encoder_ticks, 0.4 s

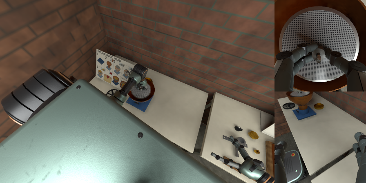R joints -23 54 88 125 -60 -16, 388 -342 278, 36 81 -47, 92 -39 3, 126, tips 0 -75 146, 12 74 147, -12 74 147. L joints 5 5 97 4 -95 100, 470 262 207, 11 0 -99, 17 -99 2, 14, tips 0 15 145, 12 -13 146, -12 -18 146. Torso joints 933. Base. Camera 106 37 916, 39 29 -87, 59 -81 0
1786,2658,3046,3470,1361,1867,126,0,-75,146,12,74,147,-12,74,147,2105,2100,3148,2099,963,3187,14,0,15,145,12,-13,146,-12,-18,146,933,0,0,2048

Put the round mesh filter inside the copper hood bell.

1786,2658,3045,3470,1361,1867,126,0,-75,146,12,74,147,-12,74,147,2108,2100,3131,2102,972,3186,0,0,-5,135,12,-2,142,-12,4,137,933,0,0,2048
